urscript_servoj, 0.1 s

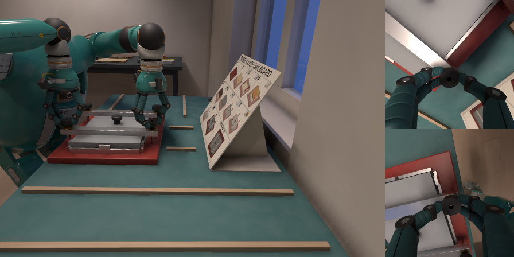R joints 101 88 -52 139 108 -94 -114, 352 -225 913, 0 0 -100, -98 -20 0, 26, tips 0 -21 145, 12 22 147, -12 23 147. L joints 132 8 -82 33 -77 94 114, 575 -131 912, -1 0 -100, 49 87 0, 25, tips 0 22 145, 12 -19 146, -12 -21 147. Torso joints 366. Base. Camera 927 -778 1178, -31 88 -36, 94 34 4
servoj([1.7625, 1.5360, -0.9082, 2.4184, 1.8789, -1.6421, -1.9950]) # right
rq_move(203) # right
set_thumb([0.000, -0.021, 0.145]) # right
set_index([0.012, 0.022, 0.147]) # right
set_middle([-0.012, 0.023, 0.147]) # right
servoj([2.3036, 0.1316, -1.4226, 0.5733, -1.3449, 1.6331, 1.9933]) # left
rq_move(204) # left
set_thumb([0.000, 0.022, 0.145]) # left
set_index([0.012, -0.019, 0.146]) # left
set_middle([-0.012, -0.021, 0.147]) # left
set_torso([0.366])
set_base([0.000, 0.000, 0.0000])

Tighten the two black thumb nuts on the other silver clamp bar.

servoj([1.7769, 1.5441, -0.9301, 2.4250, 1.8718, -1.6281, -1.5075]) # right
rq_move(232) # right
set_thumb([0.000, -0.006, 0.139]) # right
set_index([0.012, 0.010, 0.143]) # right
set_middle([-0.012, 0.009, 0.142]) # right
servoj([2.2959, 0.1343, -1.4071, 0.5821, -1.3644, 1.6267, 1.5102]) # left
rq_move(235) # left
set_thumb([0.000, -0.001, 0.135]) # left
set_index([0.012, -0.005, 0.141]) # left
set_middle([-0.012, -0.002, 0.140]) # left
set_base([0.000, 0.000, -0.0001])
